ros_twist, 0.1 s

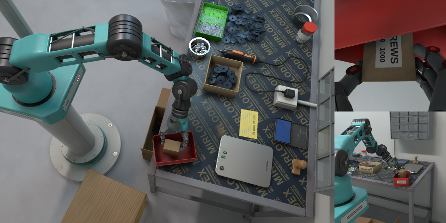R 582 -59 82, 2 -70 -72, 100 5 -1, 54, tips 0 -36 122, 19 33 123, 0 33 123, -19 32 123. Camera 588 -329 1040, -6 38 -92, 97 25 4

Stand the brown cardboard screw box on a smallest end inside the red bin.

twist: {linear: {x: 0.000, y: 0.001, z: -0.019}, angular: {x: 0.00, y: 0.00, z: 0.00}}
gripper: {position: 0.039}
thumb: {thumb_x: 0.000, thumb_y: 0.000, thumb_z: 0.000}
index: {index_x: 0.000, index_y: 0.000, index_z: 0.000}
middle: {middle_x: 0.000, middle_y: 0.000, middle_z: 0.000}
ring: {ring_x: 0.000, ring_y: 0.000, ring_z: 0.000}
